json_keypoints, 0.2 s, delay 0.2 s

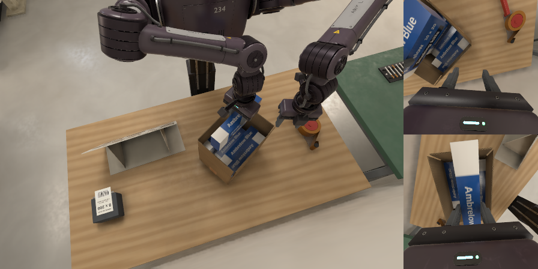R 405 60 409, 0 0 -100, -79 -61 0, 43. L 470 221 428, 1 0 -100, 24 97 0, 56. Base. Camera 722 -107 1069, -38 4 -92, 17 99 -3
{"right": {"points": [405.3, 60.0, 529.4, 430.1, 79.0, 409.4, 380.4, 40.6, 409.5]}, "left": {"points": [469.4, 221.3, 548.5, 479.3, 258.2, 428.6, 461.2, 184.6, 428.4]}, "base": [0.0, 0.0, 0.000]}

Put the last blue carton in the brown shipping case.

{"right": {"points": [405.3, 59.9, 499.1, 424.9, 74.9, 379.0, 385.5, 44.5, 379.1]}, "left": {"points": [468.9, 221.7, 548.4, 478.8, 258.7, 428.6, 460.8, 185.2, 428.3]}, "base": [0.0, 0.1, 0.000]}
